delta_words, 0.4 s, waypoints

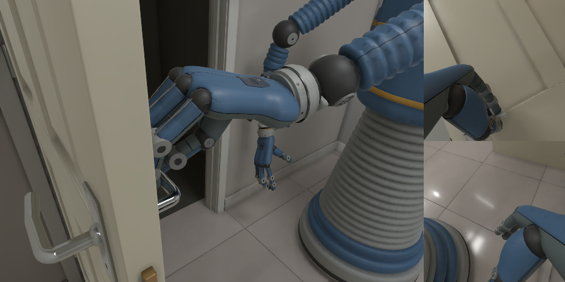R 388 871 1170, 61 79 6, -58 49 -65, 154, tips 26 -17 196, 37 167 198, 7 168 200, -22 168 194. L -82 238 340, -65 73 -23, 63 68 38, 8, tips 27 -59 198, 37 -94 199, 7 -92 200, -22 -89 194. Camera 1265, 2 51 86, 100 -3 0

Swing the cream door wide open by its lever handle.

R right 0 tipaway 0t500500500i500500500r500500500 L left 16 near 17 tipnear 1 cw 1 tipleft 1 open 2t500502500i500498500m500498500r500498500
